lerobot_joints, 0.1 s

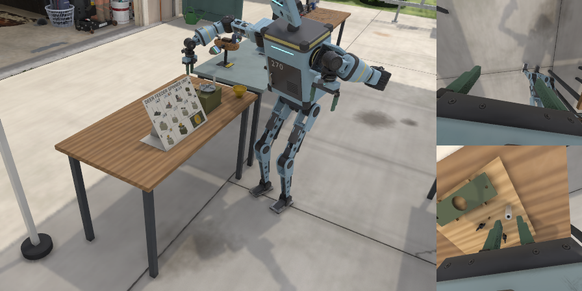R joints 85 96 -92 83 -83 66 64, 298 -686 112, 0 1 -100, -98 -19 0, 30. L joints 138 82 -96 107 -79 111 -154, 379 476 381, 0 0 -100, 0 -100 0, 110. Torso joints 465. Base. Camera 1758 1308 1134, -55 -62 -55, -77 64 5
{"right_j1.pos": 85.4, "right_j2.pos": 96.4, "right_j3.pos": -91.7, "right_j4.pos": 82.7, "right_j5.pos": -83.3, "right_j6.pos": 65.7, "right_j7.pos": 63.5, "right_grip.pos": 27, "left_j1.pos": 137.5, "left_j2.pos": 81.9, "left_j3.pos": -95.7, "left_j4.pos": 106.7, "left_j5.pos": -79.3, "left_j6.pos": 110.6, "left_j7.pos": -153.6, "left_grip.pos": 100, "t1.pos": 464.8, "forward.pos": 0.0, "left.pos": 0.0, "turn_left.pos": 0.0}

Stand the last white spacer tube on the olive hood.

{"right_j1.pos": 85.3, "right_j2.pos": 96.3, "right_j3.pos": -91.5, "right_j4.pos": 82.9, "right_j5.pos": -83.8, "right_j6.pos": 65.9, "right_j7.pos": 64.2, "right_grip.pos": 27, "left_j1.pos": 137.5, "left_j2.pos": 81.9, "left_j3.pos": -95.7, "left_j4.pos": 106.7, "left_j5.pos": -79.3, "left_j6.pos": 110.6, "left_j7.pos": -153.6, "left_grip.pos": 100, "t1.pos": 464.8, "forward.pos": 0.1, "left.pos": 0.1, "turn_left.pos": 0.0}
